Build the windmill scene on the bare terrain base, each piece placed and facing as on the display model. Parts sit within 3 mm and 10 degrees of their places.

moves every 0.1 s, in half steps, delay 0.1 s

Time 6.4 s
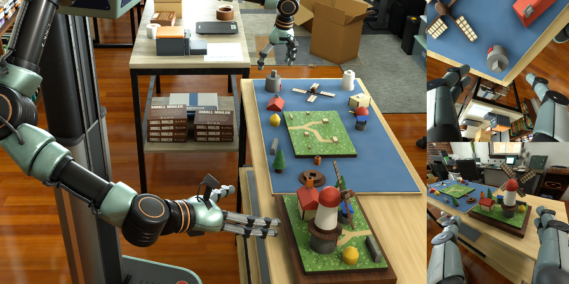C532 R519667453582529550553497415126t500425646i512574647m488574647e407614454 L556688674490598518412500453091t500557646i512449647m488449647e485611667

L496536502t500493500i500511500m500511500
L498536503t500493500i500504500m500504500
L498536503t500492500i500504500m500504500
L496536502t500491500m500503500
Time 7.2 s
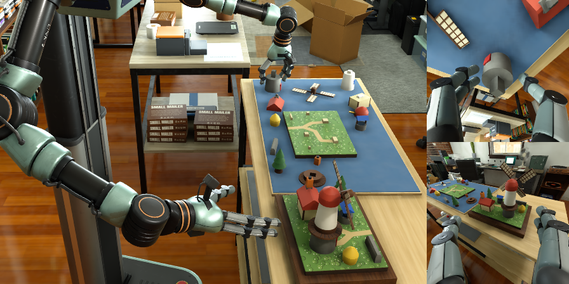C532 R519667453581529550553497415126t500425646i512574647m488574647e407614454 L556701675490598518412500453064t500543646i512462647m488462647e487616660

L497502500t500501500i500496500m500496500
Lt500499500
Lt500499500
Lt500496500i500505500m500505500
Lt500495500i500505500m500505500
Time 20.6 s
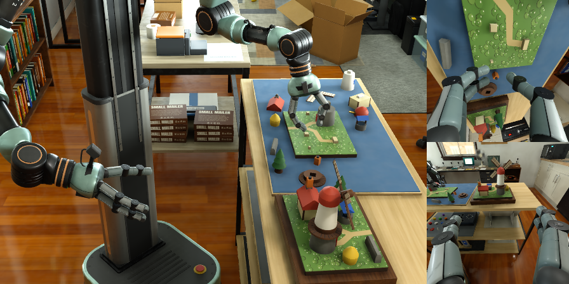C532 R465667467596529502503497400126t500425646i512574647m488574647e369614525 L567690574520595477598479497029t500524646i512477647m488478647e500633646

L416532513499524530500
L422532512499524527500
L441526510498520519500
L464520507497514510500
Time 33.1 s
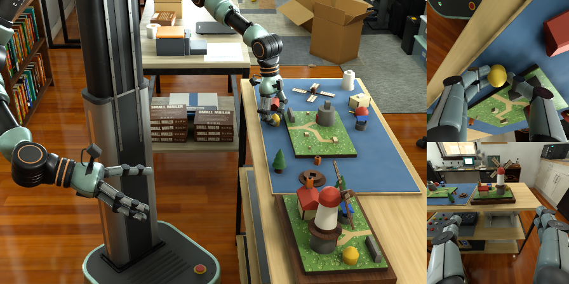C532 R465667468596529502503497400126t500425646i512574647m488574647e368614525 L551706613515598485572500570025t500521645i512480646m488480647e495622679

L499492502i500510497m500512496
L499484502t500487496
L500470503497500498500
L499456504489500494500
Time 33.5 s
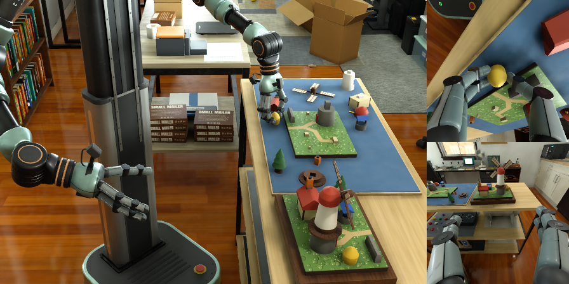C532 R465667467596529502503497400126t500425646i512574647m488574647e368614525 L551702613516597484571500570024t500521645i512480646m488480647e495620681

L499446507481500488500
L498440509474500482500
L497436510469500478500
L497434513467500477500
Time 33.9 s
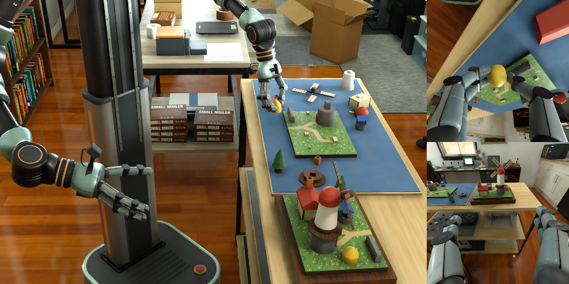C532 R465667468596529502503497400126t500425646i512574647m488574647e369614525 L551689614528590466572504570024t500521645i512480646m488480647e498608696

L499442517470500479500
L503448522472500481500
L512460520472500483500
L524474511475500486500
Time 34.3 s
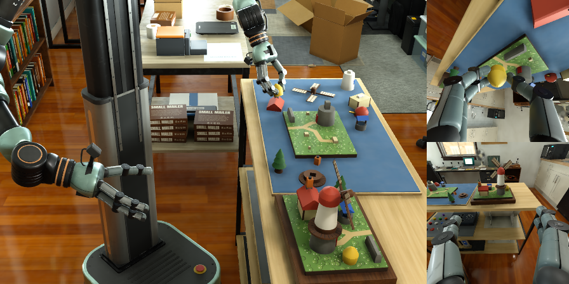C532 R465667468596529502503497400126t500425646i512574647m488574647e369615525 L553679617539577449573508568024t500521645i512480646m488480647e509589708

L535482507478500486500
L538486504480500487500
L535488504480500487500
L533490503481498488500
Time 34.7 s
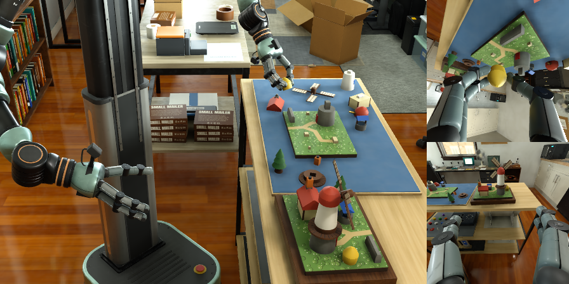C532 R465667468596529502503497400126t500425646i512574647m488574647e369614525 L561677618545565439574511567024t500521645i512480646m488480647e516584709

L532490502483498486500
L533490500483500486500
L534490499481500488500
L534490499483500489500
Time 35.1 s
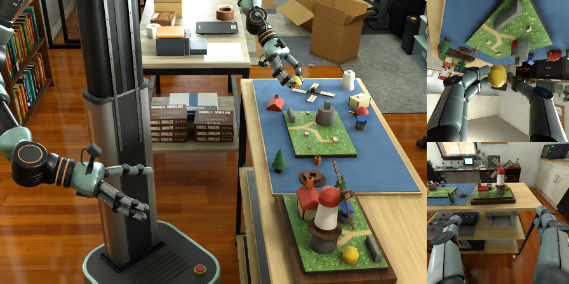C532 R465667468596529502503497400126t500425646i512574647m488574647e368614525 L568675618550553432575513565024t500521645i512480646m488480647e515586708

L534492499481498488500
L535492497480500487500
L537492498478500486500
L535492497478500486500
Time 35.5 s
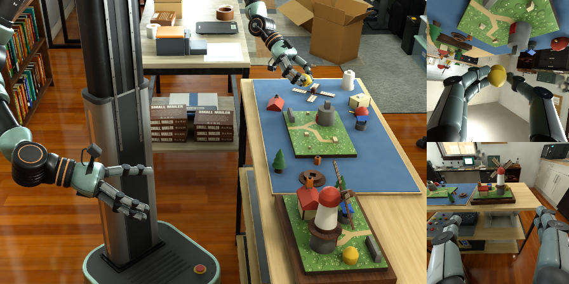C532 R465667468596529502503497400126t500425646i512574647m488574647e368614525 L575673617554541426576515564024t500521645i512480646m488480647e513591706

L530494498481500488500
L518496499485500490500
hold
L500498500
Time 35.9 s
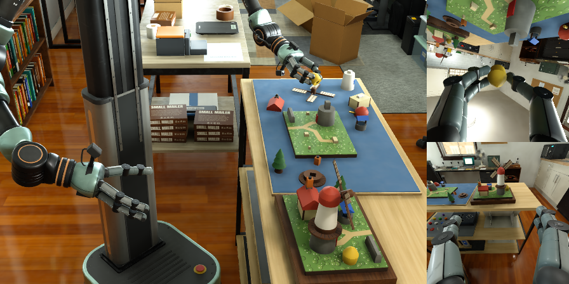C532 R465667468596529502503497400126t500425646i512574647m488574647e368614525 L579672617557529423577516562024t500521645i512480646m488480647e510597703

hold
hold
L496500502506500505500
L492502504511498511500
L487504507516498515500
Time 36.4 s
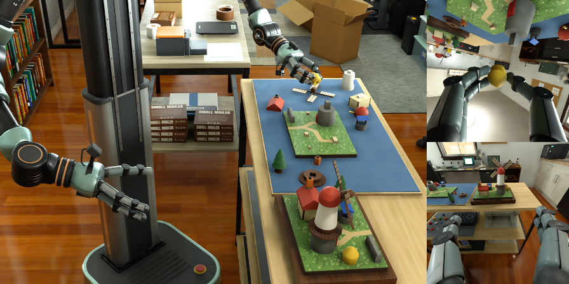C532 R465667468596529502503497400126t500425646i512574647m488574647e368614525 L578672617556534424576517563024t500521645i512480646m488480647e512595704

L483508509519498518500
L478510508518496519500
L479512507516496518500
L478512508518496516500
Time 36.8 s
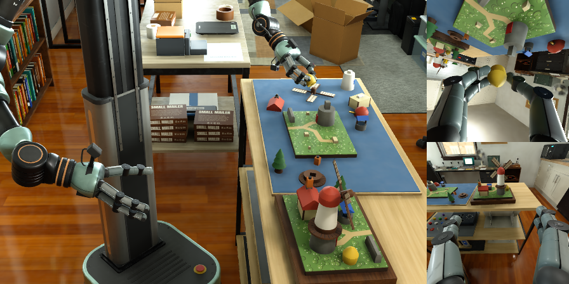C532 R465667468596529502503497400126t500425646i512574647m488574647e368614525 L574675619552552432571518568024t500521645i512480646m488480647e517588706

L480512510518498516500
L483514509516498515500
L485516509515496514500
L487518510516496515500
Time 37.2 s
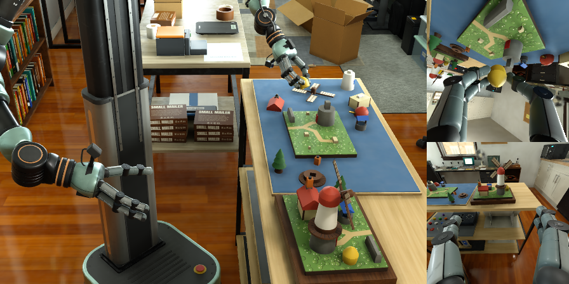C532 R465667468596529502503497400126t500425646i512574647m488574647e368614525 L571678621547563439569517571024t500521645i512480646m488480647e521584707

L490518510516496515500
L499518507516496515500
L508516506515496514500
L512516504516496512500
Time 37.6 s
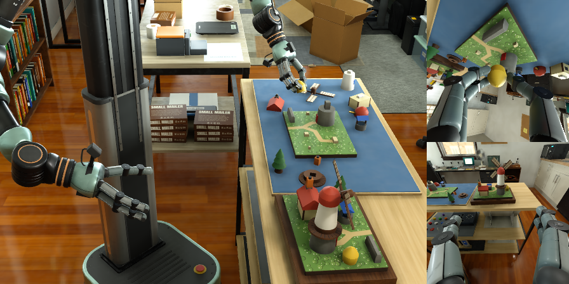C532 R465667468596529502503497400126t500425646i512574647m488574647e368614525 L571683623541575448564516575024t500521645i512480646m488480647e524584706

L518516504517496514500
L522520502519494518500
L526522500522494520500
L524528498526492523500
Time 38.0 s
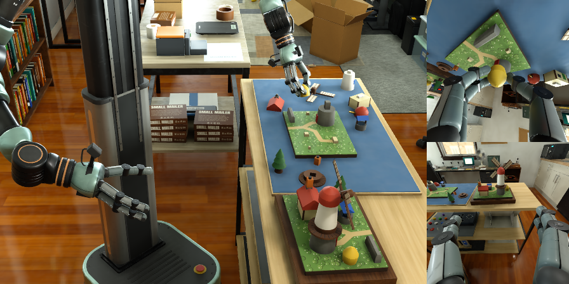C532 R465667468596529502503497400126t500425646i512574647m488574647e368614525 L576688623534586462559512580024t500521645i512480646m488480647e526589703

L522532497528492522500
L517538498528492522500
L510540497530492523500
L505532497527492521500
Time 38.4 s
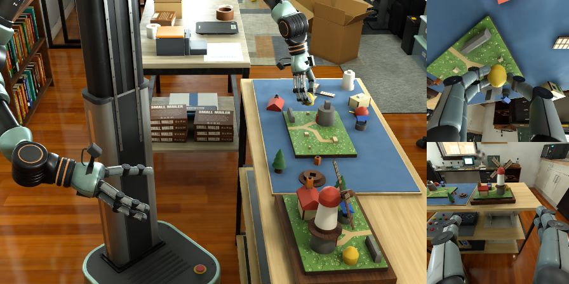C532 R465667468596529502503497400126t500425646i512574647m488574647e368614525 L579695623522595480554505584024t500521645i512480646m488480647e522606692

L501520496520494516500
L500510500512496507500
L499504502506498502500
hold
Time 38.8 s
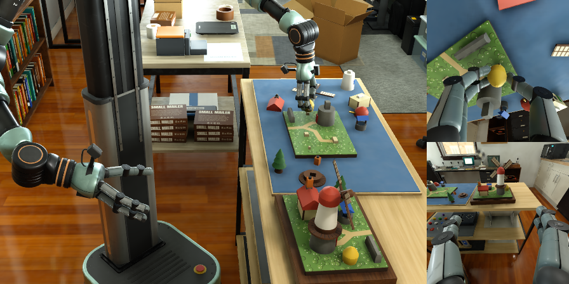C532 R465667467596529502503497400126t500425646i512574647m488574647e368614525 L579699622515598490551501586024t500521645i512480646m488480647e521613685

hold
hold
hold
L499504504m500511497
L501510506
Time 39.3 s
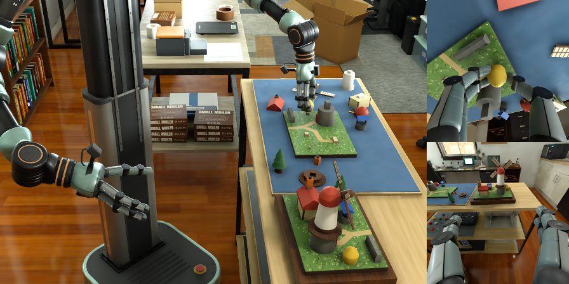C532 R465667468596529502503497400126t500425646i512574647m488574647e368614525 L579699622515598491551500586024t500521645i512480646m488480647e521614684

L499512504
L499510502
L499508502
L499508502
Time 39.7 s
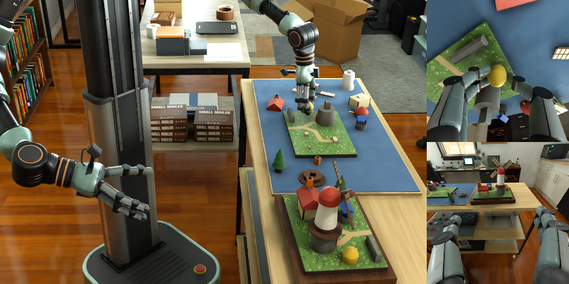C532 R465667468596529502503497400126t500425646i512574647m488574647e368614525 L579701623515598490551501586024t500521645i512480646m488480647e520615683

L499508502
L499508502
hold
hold
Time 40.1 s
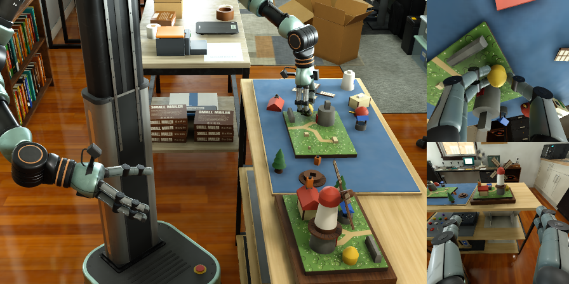C532 R465667468596529502503497400126t500425646i512574647m488574647e368614525 L579703623515598490551500586024t500521645i512480646m488480647e519616682

hold
Lt500494498i500505498m500506498
Lt500501500i500501500m500501500
Lt500501500i500498500m500498500
Lt500502500i500497500m500497500
Lt500503500i500496500m500496500
Lt500508500i500492500m500492500
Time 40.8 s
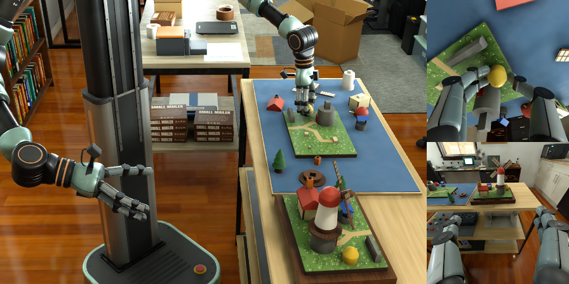C532 R465667468596529502503497400126t500425646i512574647m488574647e368614525 L579703623515598491551500586032t500525646i512476646m488476647e519616682

Lt500508500i500492500m500492500
hold
Lt500502500
hold
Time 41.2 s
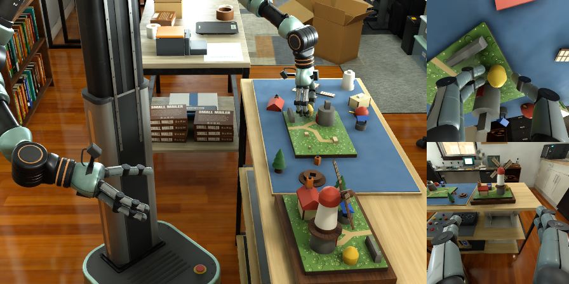C532 R465667468596529502503497400126t500425646i512574647m488574647e368614525 L579703623515598491551500586046t500532646i512469646m488469647e519616682

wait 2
L499494502
L499488502
L498474503
L498456503
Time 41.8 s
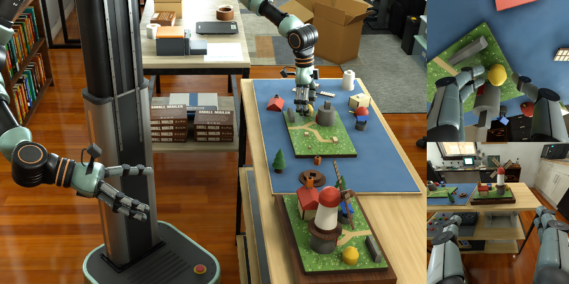C532 R465667468596529502503497400126t500425646i512574647m488574647e368614525 L579701623515598490551500586046t500532646i512469646m488469647e520614684

L500442503500496500500
L506434499500488500500
L517432491499480494500
L532440485499472489500
